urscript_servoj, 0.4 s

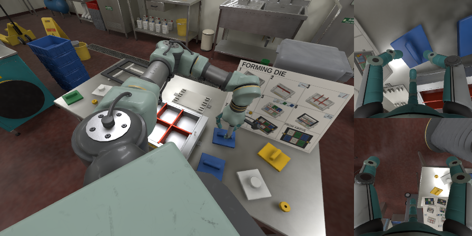R joints 125 67 -94 120 -115 136 95, 351 -337 336, 0 0 -100, 0 100 0, 142, tips 0 -82 147, 71 41 147, -71 41 147. L joints 83 51 -97 110 -128 96 -107, 456 263 59, 0 0 -100, -75 -67 0, 51, tips 0 33 146, 29 -17 146, -29 -17 146. Torso joints 439. Base. Head 58 50. Camera 67 65 591, 34 55 -76, 85 -53 0
servoj([2.1782, 1.1693, -1.6379, 2.0986, -2.0026, 2.3802, 1.6665]) # right
rq_move(0) # right
set_thumb([0.000, -0.082, 0.147]) # right
set_index([0.071, 0.041, 0.147]) # right
set_middle([-0.071, 0.041, 0.147]) # right
servoj([1.4524, 0.8956, -1.6982, 1.9233, -2.2285, 1.6686, -1.8705]) # left
rq_move(164) # left
set_thumb([0.000, 0.033, 0.146]) # left
set_index([0.029, -0.017, 0.146]) # left
set_middle([-0.029, -0.017, 0.146]) # left
set_torso([0.439])
set_base([0.000, 0.000, 0.0000])
set_head([1.0091, 0.8683])

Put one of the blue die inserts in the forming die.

servoj([1.3872, 0.8871, -1.7064, 1.8935, -2.2576, 1.6035, -1.8515]) # left
rq_move(161) # left
set_thumb([0.000, 0.034, 0.146]) # left
set_index([0.030, -0.017, 0.146]) # left
set_middle([-0.030, -0.017, 0.146]) # left
set_base([0.000, 0.000, -0.0001])
